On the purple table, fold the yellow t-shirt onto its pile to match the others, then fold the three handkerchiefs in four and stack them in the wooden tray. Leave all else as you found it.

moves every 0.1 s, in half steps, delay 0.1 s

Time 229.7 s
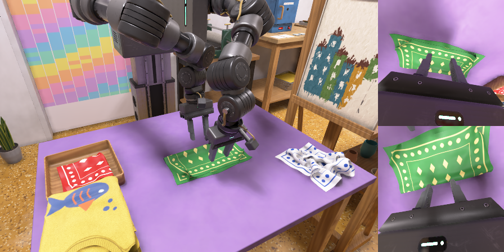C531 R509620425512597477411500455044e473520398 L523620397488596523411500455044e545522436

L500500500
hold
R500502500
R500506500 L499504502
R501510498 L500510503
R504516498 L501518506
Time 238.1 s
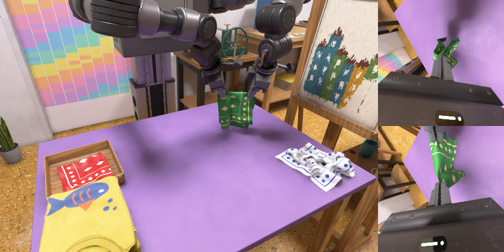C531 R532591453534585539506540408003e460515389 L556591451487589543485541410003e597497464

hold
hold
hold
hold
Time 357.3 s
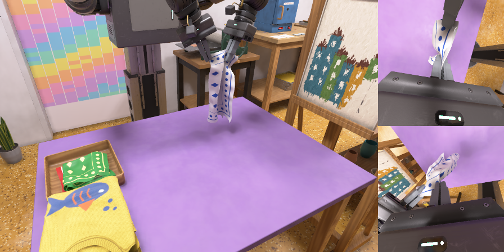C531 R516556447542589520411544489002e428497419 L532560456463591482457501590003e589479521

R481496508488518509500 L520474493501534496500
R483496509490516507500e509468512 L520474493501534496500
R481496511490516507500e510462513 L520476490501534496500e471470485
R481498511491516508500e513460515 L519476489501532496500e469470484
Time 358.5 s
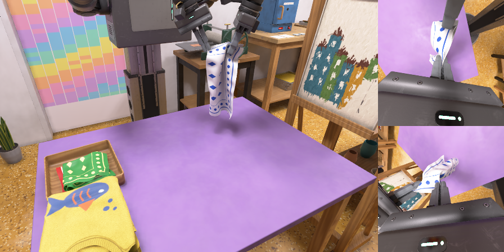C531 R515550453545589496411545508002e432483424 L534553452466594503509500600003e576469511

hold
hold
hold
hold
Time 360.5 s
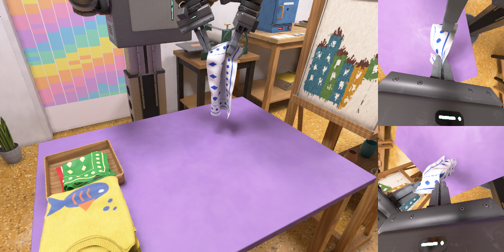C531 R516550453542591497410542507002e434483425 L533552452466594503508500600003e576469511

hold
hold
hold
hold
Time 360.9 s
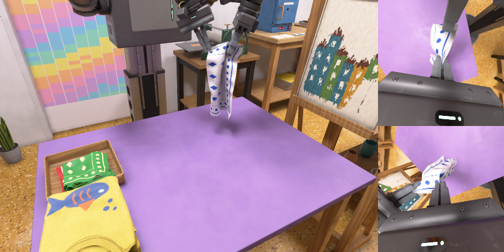C531 R516550453542591497410542507002e434483425 L533553452466594503508500600003e576469511

hold
hold
hold
hold
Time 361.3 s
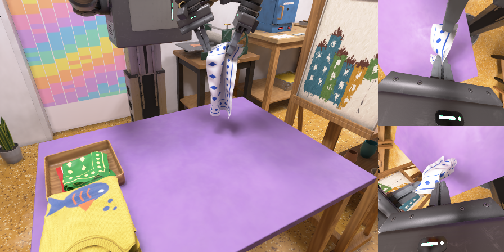C531 R516550453542591497410542507002e434483425 L533553452466594503508500600003e576469511

hold
hold
hold
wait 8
R497502500501502496500
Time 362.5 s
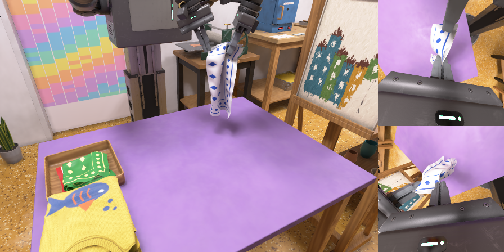C531 R516550453542591497410542507002e434483425 L533553452466594503508500600003e576469511

R494502501502504491500 L501498498
R494502501504508488500 L498498499
R494502501505510484500 L497498498
R493500502507514478500 L498498499
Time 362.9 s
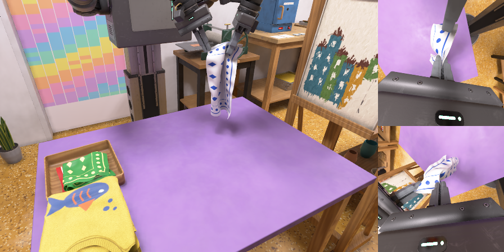C531 R516551453548588496413548512002e432485424 L533553452466594503508500600003e576469511

R493500502508516473500 L498498499
R493500502509516472500 L497498498
R496500502512516474500 L496498499
R496500502521514483500 L497500500
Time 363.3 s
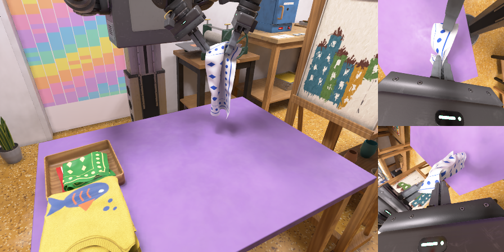C531 R515550453563578495425562524002e424491419 L532552451466594503508500600003e575469510

R497500500529512492500 L497500500
R497500500532512497500 L497500500
R497500500534512498500 L497500500498500499500
R499498502534512498500 L497500500496500495500
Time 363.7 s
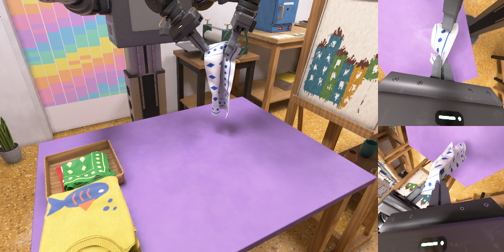C531 R514551453567574504432559543002e418498416 L532552451466594502508500600003e575469510

R497498500531512499500 L499500502496500492500
R496498502531512499500 L499500502494500488500
R497498500534512498500 L502500501494500488500
R499498502534512498500e472524494 L502500501493500487500
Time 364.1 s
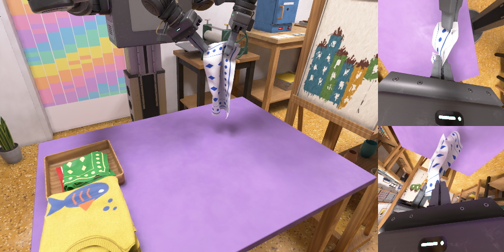C531 R514550453568572515437547561002e413504414 L531553452473596499508503600003e574468510

R499500502534512498500 L503500500492500484500
R497498500531512499500 L503500500491500483500
R497498500532512497500 L504498501491500483500
R497500500532512497500 L503500502492500484500
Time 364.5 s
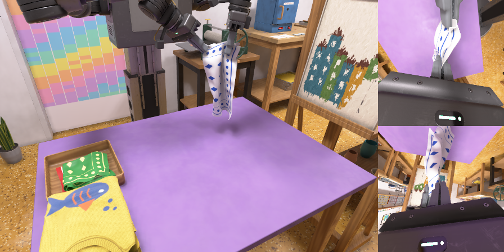C531 R513550453570566526443531576002e408510413 L532553452483598493508508599003e572465511

R499500502533512500500 L504500501492500484500
R497500500533512500500 L503500500491500483500
R499498502532512497500 L504500501491500483500
R496500502532512497500 L504500501491500483500
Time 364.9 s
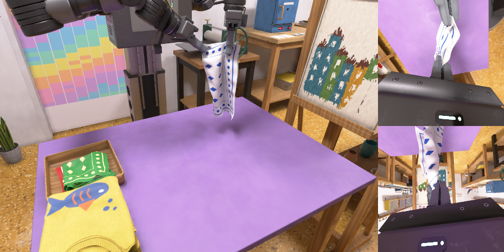C531 R513550454573559534450512586002e403517413 L533553452495599487509513599003e568461510

R497498500534512498500 L504500501491500483500
R497500500533510500500 L504500501492500481500
R497500500531510499500 L507502500492500481500
R496500502531512499500 L507502500492500481500
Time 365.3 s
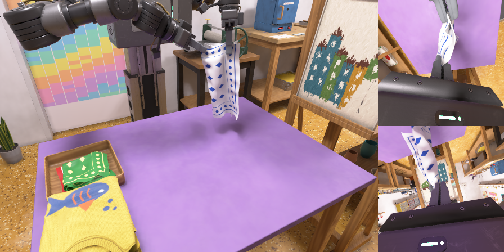C531 R513550454577549541457492590002e399525413 L534553452508598481511518598003e564458509

R496500502531512499500 L506500499491500483500
R496498502521506499500 L504500501489500481500
R496498502 L507500500490500480500
L507500500493500482500
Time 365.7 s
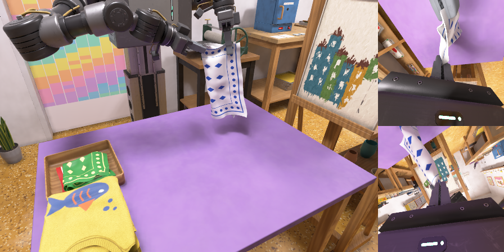C531 R512549454580540544463476590002e395532414 L534553452520595475514523596003e558456507

L507500500494500488500
R496500502 L504500501496500492500
hold
hold
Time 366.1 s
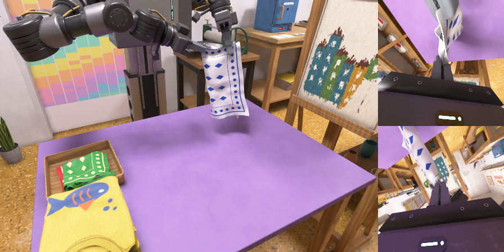C531 R512549454581540544463476590002e395532414 L535553452527592472516525596003e554455505

hold
hold
hold
hold
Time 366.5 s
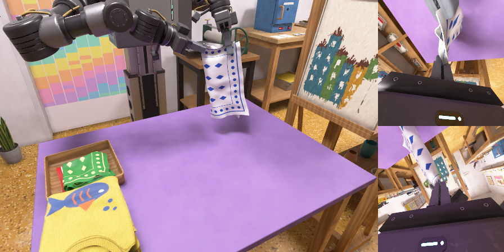C531 R512549454581540544463476590002e395532414 L535553452527592472516525596003e553455505

hold
hold
B500500499
B501500494
B504500485
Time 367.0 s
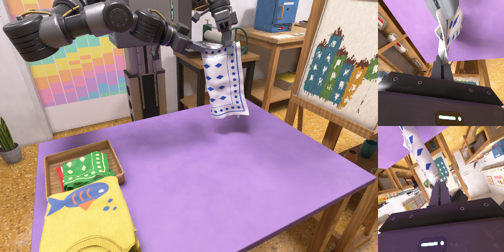C531 R512549454581540544463476590002e395532414 L535553452527592472516525596003e553455505

B507500474
R495502496499500502500 L501502496 B509500464
R494502495 B511500454
L500500497 B514499446
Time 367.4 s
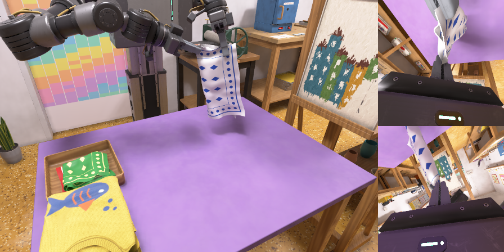C531 R507549448583540538470476592002e387532416 L529553444525592470522525594003e551455496

B516499437
R494500501 L500500497 B517499432
L500500497 B519499426
B520499422
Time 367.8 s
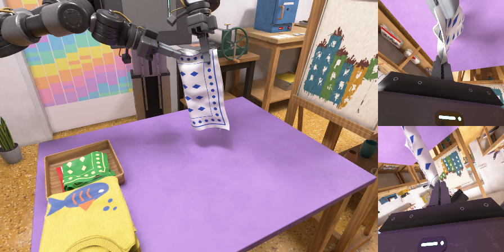C531 R490549433589541523486476596002e366532423 L511553426520592466538525589003e542455473

B521498417
B521498416
B522498416
R496500502 B521498418
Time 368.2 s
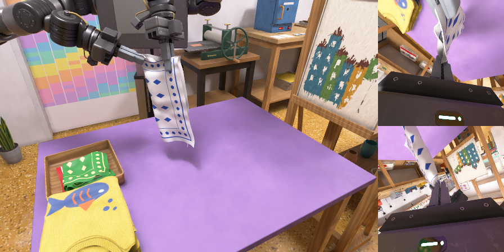C531 R463549419591541501509476597002e341532438 L483553406511592462558525578003e523455445

B520498420
B520498423
B519499429
B516499435
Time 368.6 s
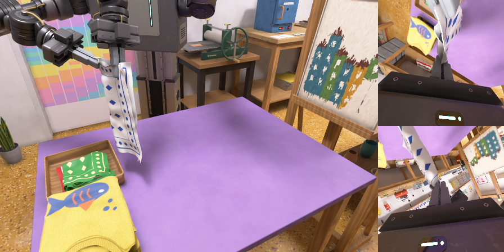C531 R434549411589541480531476592002e320532458 L450553394502592461574525562003e499455423

B514499441
B513499448
R502498504 L504498501 B511499458
B508499468
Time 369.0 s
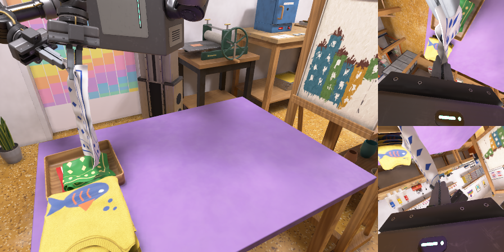C531 R412549410584541465547476585002e308532476 L425553391496592461584525548003e478455410

R504500501 B506499479
L506500499 B503500489
L507500498
L506500499
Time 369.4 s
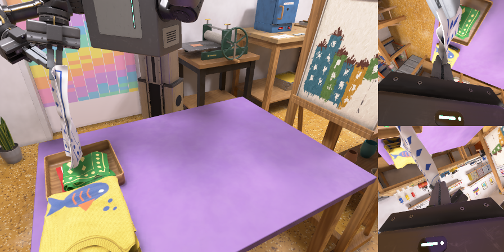C531 R404549410582541459553476582002e304532483 L415553390493592461587525542003e470455406

hold
hold
hold
R504500501500502500500 L504502501
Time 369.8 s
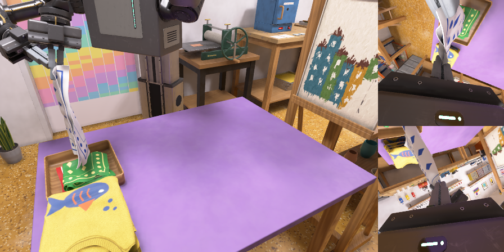C531 R404549410582541459553476582002e304532483 L416553390493592461587525542003e470455406

R513500503499502502500 L512502504503500500500
R520500503499504502500 L520504507504500501500
R526502505498504503500 L524506508507500500500
R534504506498506503500 L531508509509500502500
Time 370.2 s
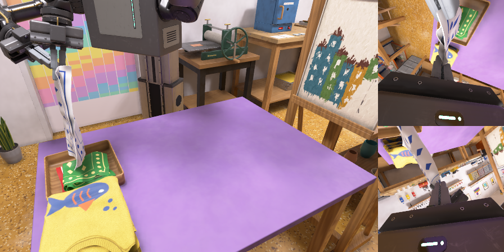C531 R406549411581541458554477581002e305533482 L418554391493592462587524543003e472455405

R539504505499508504500 L535510510510502500500
R542504504499508504500 L538512509510502500500
R542502504498508503500 L538510509510500500500
R541502506498508503500 L540510508510500500500
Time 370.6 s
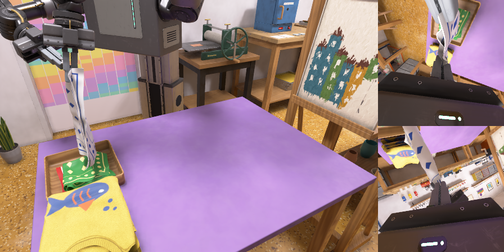C531 R415551412577543453559480578002e310533476 L426556393492595469587522544003e481456401

R541502506498508503500 L540510508510500500500
R541502506498508503500 L542510507510500500500
R541504506498508503500 L541510506510500500500
R536504505498508503500 L536510505510500500500
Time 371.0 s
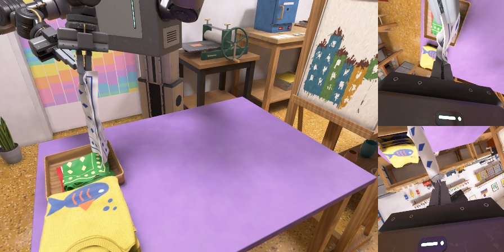C531 R422551413574543448563482575002e314534471 L433558394492596475587519545003e489458398

R529502505499506502500 L528508506507500500500
R520500503499504502500 L521506506504500501500
R513500503 L513502503503502500500
R508500503502502501500 L506500502e509496502
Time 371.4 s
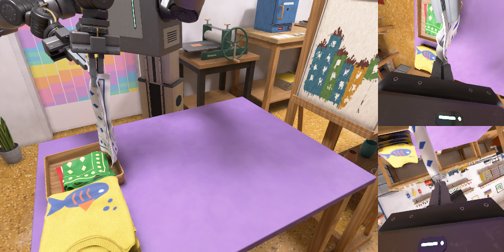C531 R429551414571544445567484573002e319533466 L439560395491598480587518547003e496460396

L502500501e502494504
R500500500
hold
hold
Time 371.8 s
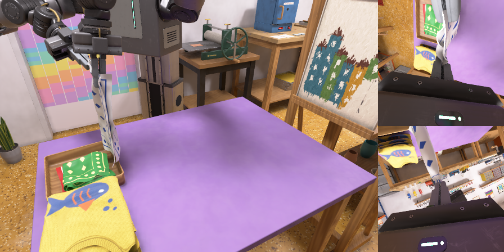C531 R430552414570544445567483572002e320533465 L440560396491598481587517546003e497459397

hold
hold
hold
hold
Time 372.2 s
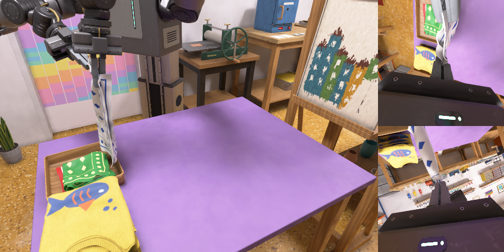C531 R430552414570544445567483572002e320533465 L440560396491598481587517546003e497459397

hold
hold
hold
hold
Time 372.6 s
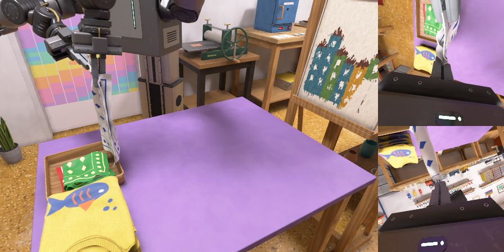C531 R430552414570544445567483572002e320533465 L440560396491598481587517546003e497459397

hold
hold
R497500498 L497500498
R492502497 L494500495
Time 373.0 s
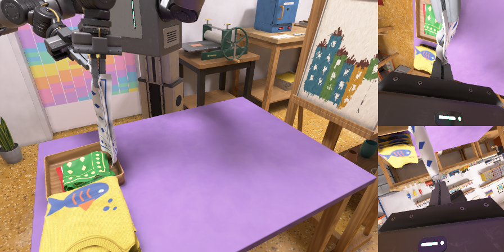C531 R430552414570544445567483572002e320533465 L440560396491598481587517546003e497459397

R488502493 L490502493
R486504492498500499500 L487504490500498500500
R485506491 L486508489
R486510492499500502500 L487510490
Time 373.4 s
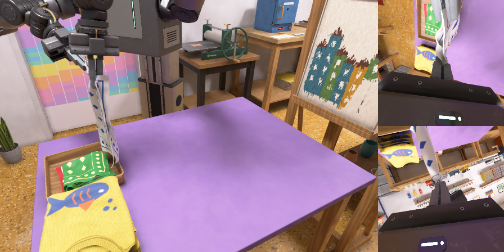C531 R428552413571544445567484572002e319534466 L438560394491598481587517547003e496460396

R489512494 L489512494
R495516496 L494514498
R497520498 L497518498
R498522499e495520509 L498522499
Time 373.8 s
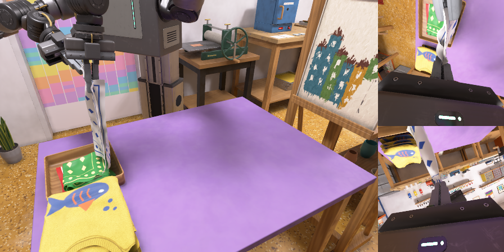C531 R425555411570544444567484573002e317536468 L436563393491598481587517547003e493462395

R497522498e495518509 L497524498
R496522499e495516509 L496522499
R492520497 L492518497503500500500
R489516494 L488514496
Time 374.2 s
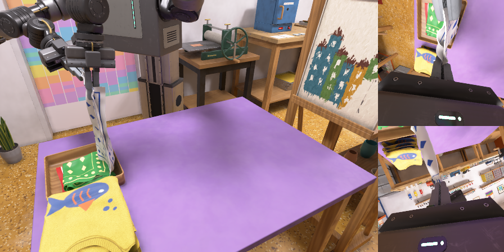C531 R425559411571544444567484573002e317540470 L435568392491598481587517547003e491465393

R486514492 L485514493502500497500
R483514492 L485514491
R482514491 L485514491501500496500
R483514492 L485514493
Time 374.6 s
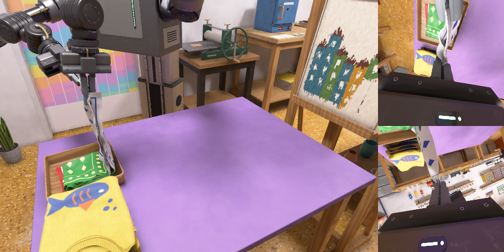C531 R422563409570544444567484573002e316543472 L433571391493598482587515547003e487468392

R486514492 L486514492501500498500
R486514492498500499500 L486514492501500498500
R488514493 L488514493
R488514493 L488514493501500498500
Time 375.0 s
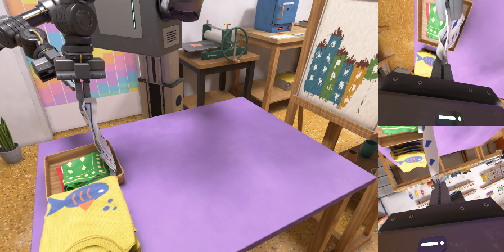C531 R419566408571544444567484573002e315545475 L430574389494598483587513548003e483471391

R485516493 L486514492501500498500
R486516492 L486516492
R488516493 L488516493500500497500
R488514493 L488514493
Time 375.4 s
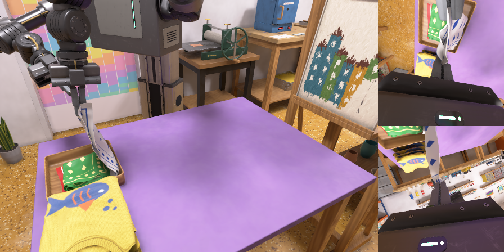C531 R416569406571543444567484573002e314547477 L427577387496599484587512548003e480473390

R485516493498502499500 L486514495501500498500
R486516495 L486516495501500498500
R489514494 L488514493501500498500
R490510493 L491512495501500498500
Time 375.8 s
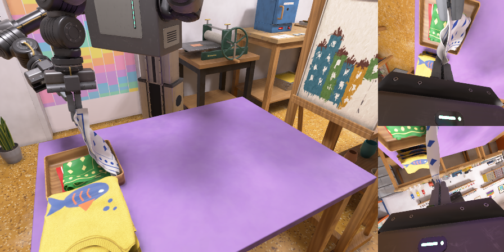C531 R413572405571543444567484573002e313550480 L424580386497599485587510548003e476476390

R494508495 L494508495
R497506498 L497506498
R497504500
hold
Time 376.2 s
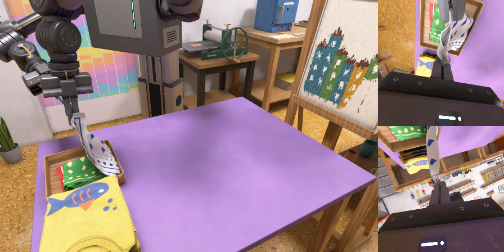C531 R412574403571542444567484573002e313551481 L422582385498599485587509548003e474478389

hold
hold
R498498499499500502500 L498498499
R498496499 L496496499
R496494499499500502500 L493494500e490492507
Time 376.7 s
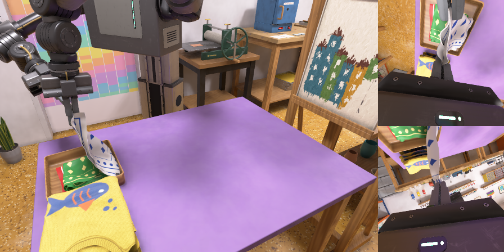C531 R412574403571543444567485573002e313551481 L422582385498599485587509548003e474478389

R493492500498500503500 L491492498
R488490499496500505500 L490492497
R490490497498500506500 L488492496499500502500
R488492496498500506500 L486492495
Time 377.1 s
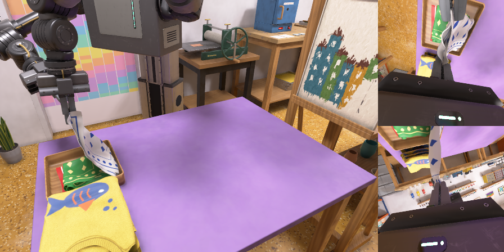C531 R410573403570543443567488573002e312549481 L420581384498599485587509548003e473477390

R491494495498500506500 L486494495499500502500
R488496496496500505500 L486496495499500502500
R488496496496500505500 L485496496
R486496495496500505500 L486498495
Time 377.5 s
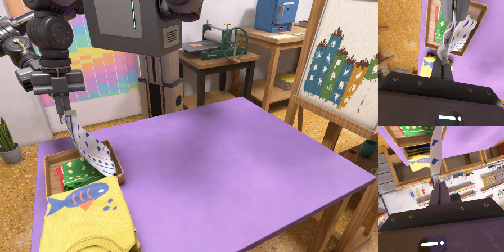C531 R408571402568545442568491573002e311547481 L418580383496599484587511548003e471476391

R488498493 L485498493
R488500493498500503500 L486500492
R488500493496500505500 L486500492
R488500493496500505500 L488500493499500502500
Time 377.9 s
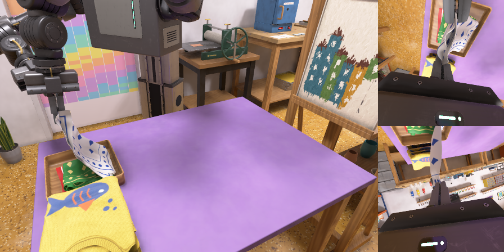C531 R405571401567545442567495574002e310546481 L415579382496599484587511548003e469477392

R486502495496500505500 L486500495
R486502495496500505500 L485502493500498500500
R488502493 L486502492
R488502493498500503500e496492502 L488502493
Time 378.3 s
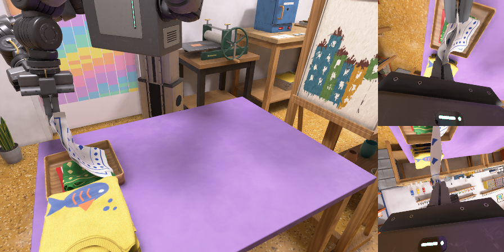C531 R402571400566546441567499574002e309545482 L412580380496599484586512549003e467478392

R489504494498500503500e496492502 L489502494
R494502495 L494502495
R497502498499502502500 L495502496
hold
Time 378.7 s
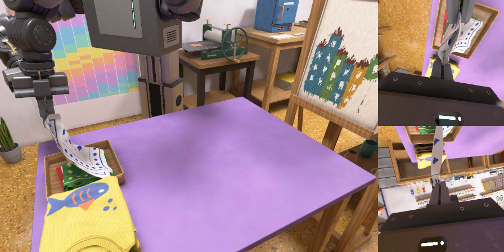C531 R400572398565546440567501574002e309544482 L410580379496599484586511549003e465479392

R500500500499500502500
hold
R500500500
hold
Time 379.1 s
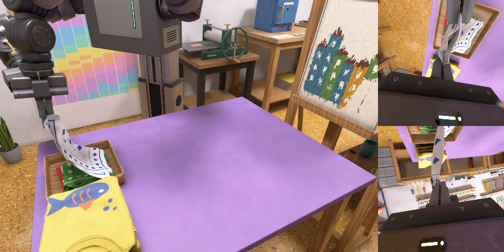C531 R400572398565547439568502574002e309544482 L409580379496599484586512549003e465479392

hold
R498504499 L500502500
R498506499501500498500 L498506499
R497512498 L497512498
R494514495501500496500 L494516495
R492520494501500496500 L492520494501500498500
